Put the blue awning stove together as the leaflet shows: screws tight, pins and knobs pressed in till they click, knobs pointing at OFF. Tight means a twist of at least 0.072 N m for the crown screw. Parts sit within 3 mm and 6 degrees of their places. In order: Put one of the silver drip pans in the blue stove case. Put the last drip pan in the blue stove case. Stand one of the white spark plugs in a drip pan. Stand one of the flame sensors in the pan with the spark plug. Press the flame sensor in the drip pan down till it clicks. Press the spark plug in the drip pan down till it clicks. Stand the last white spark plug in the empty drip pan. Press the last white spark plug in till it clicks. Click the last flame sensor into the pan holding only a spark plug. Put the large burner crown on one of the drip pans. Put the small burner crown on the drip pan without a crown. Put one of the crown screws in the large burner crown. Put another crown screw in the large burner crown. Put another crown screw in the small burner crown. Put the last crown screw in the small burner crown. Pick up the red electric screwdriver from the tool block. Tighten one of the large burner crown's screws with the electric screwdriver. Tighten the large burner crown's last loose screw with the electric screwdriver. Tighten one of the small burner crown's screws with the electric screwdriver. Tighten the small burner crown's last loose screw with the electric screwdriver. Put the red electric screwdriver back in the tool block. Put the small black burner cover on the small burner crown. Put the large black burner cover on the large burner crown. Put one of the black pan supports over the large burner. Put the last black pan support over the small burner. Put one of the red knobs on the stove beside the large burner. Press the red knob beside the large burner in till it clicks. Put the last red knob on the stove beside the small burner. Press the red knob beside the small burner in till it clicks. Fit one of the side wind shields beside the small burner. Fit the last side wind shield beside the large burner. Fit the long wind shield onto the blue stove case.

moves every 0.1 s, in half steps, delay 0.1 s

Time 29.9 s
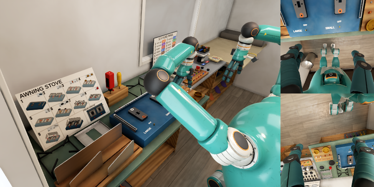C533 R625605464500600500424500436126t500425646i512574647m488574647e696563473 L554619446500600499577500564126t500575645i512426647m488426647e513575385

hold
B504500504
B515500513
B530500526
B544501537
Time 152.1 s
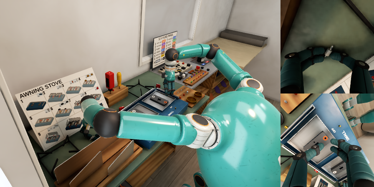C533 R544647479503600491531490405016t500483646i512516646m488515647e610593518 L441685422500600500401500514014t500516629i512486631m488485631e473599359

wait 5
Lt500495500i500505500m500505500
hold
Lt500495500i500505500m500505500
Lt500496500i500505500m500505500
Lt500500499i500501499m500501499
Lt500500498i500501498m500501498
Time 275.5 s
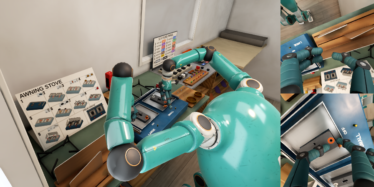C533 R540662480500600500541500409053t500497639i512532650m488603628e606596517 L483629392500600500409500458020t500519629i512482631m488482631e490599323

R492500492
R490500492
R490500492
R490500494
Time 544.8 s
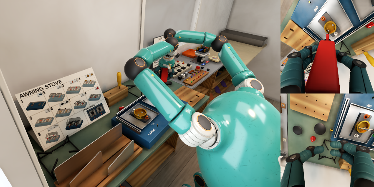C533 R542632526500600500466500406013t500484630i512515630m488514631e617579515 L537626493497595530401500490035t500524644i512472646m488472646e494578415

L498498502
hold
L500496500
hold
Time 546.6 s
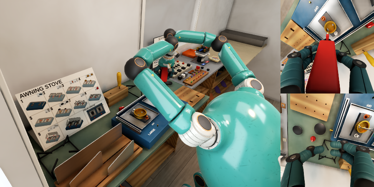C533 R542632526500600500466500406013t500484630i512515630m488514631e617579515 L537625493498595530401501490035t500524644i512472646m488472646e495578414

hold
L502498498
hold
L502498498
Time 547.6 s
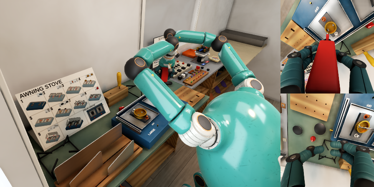C533 R542632526500600500466500406013t500484630i512515630m488514631e617579515 L537625493498595530401501490035t500524644i512472646m488472646e495577414

hold
hold
L502496498
hold
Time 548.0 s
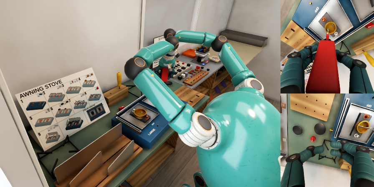C533 R542632526500600500466500406013t500484630i512515630m488514631e617579515 L537625492498595530401501490035t500524644i512472646m488472646e495577414

hold
L502498498
hold
L502496498
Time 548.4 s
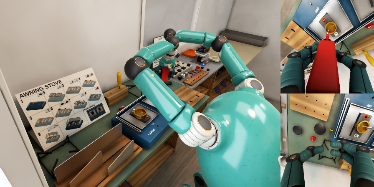C533 R542632526500600500466500406013t500484630i512515630m488514631e617579515 L538625492498595530401501490035t500524644i512472646m488472646e495577414

hold
L500498498
L500498496
hold
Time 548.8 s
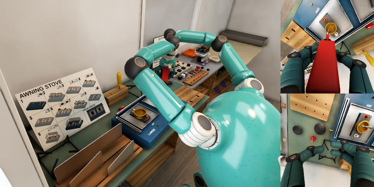C533 R542632526500600500466500406013t500484630i512515630m488514631e617579515 L538625492498595530401501490035t500524644i512472646m488472646e495577414

L502498498
L502498498
hold
hold
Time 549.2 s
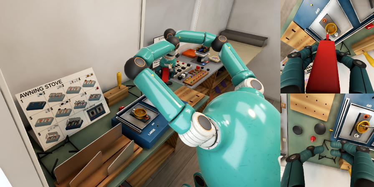C533 R542632526500600500466500406013t500484630i512515630m488514631e617579515 L538625491498595530401501490035t500524644i512472646m488472646e494577414

hold
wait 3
L500498498
hold
L502498496
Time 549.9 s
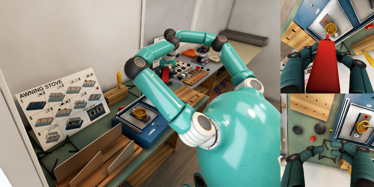C533 R542632526500600500466500406013t500484630i512515630m488514631e617579515 L538625491498595530401501490035t500524644i512472646m488472646e494577414

hold
hold
L500498498
hold
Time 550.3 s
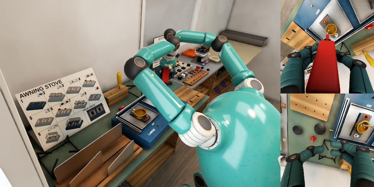C533 R542632526500600500466500406013t500484630i512515630m488514631e617579515 L538625491498595530401501490035t500524644i512472646m488472646e494577413

L500498498
L502500496
hold
hold
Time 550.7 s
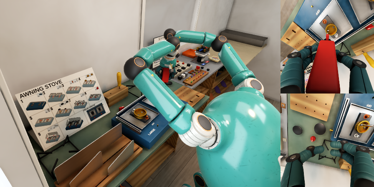C533 R542632526500600500466500406013t500484630i512515630m488514631e617579515 L538625490498595530401501490035t500524644i512472646m488472646e494577413

L500498498
L500500498
hold
L500500498
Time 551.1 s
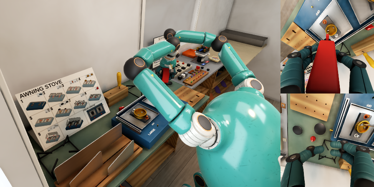C533 R542632526500600500466500406013t500484630i512515630m488514631e617579515 L538625490498595530401501490035t500524644i512472646m488472646e494577413

hold
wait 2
L502498500
hold
hold
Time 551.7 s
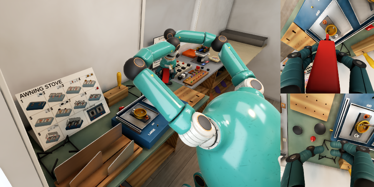C533 R542632526500600500466500406013t500484630i512515630m488514631e617579515 L539625490498595530401501490035t500524644i512472646m488472646e494577413

hold
L498498496
L496498492
L496498490500500498500
L496498492
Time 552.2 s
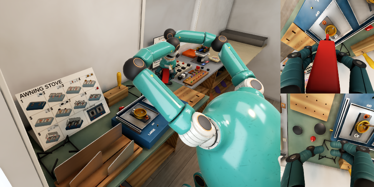C533 R542632526500600500466500406013t500484630i512515630m488514631e617579515 L538625489498595530401501490035t500524644i512472646m488472646e493577412

hold
hold
L500502500
L500504500e500496496
